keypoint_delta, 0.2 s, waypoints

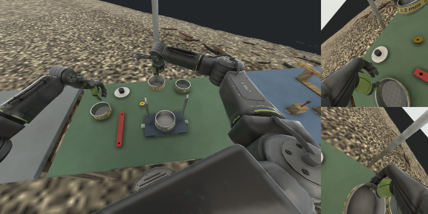R -28 438 586, 1 100 -10, -5 10 99, 0, tips 15 41 124, 23 53 126, 6 53 124, -10 40 60, -21 40 54. L -345 461 432, -3 99 -10, -23 -11 -97, 19, tips 15 -30 124, 24 -63 126, 6 -64 125, -10 -40 66, -22 -40 59. Base. Head -22 52. Camera 1292, 0 79 61, 100 0 0

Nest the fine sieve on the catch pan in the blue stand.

R504474457504500498500501498t507541475i494477488m499481489r500501498l500500499 L500500500499500496501501504t500500500i500500500m500500500r500500500l501500499 B500500500 E501500
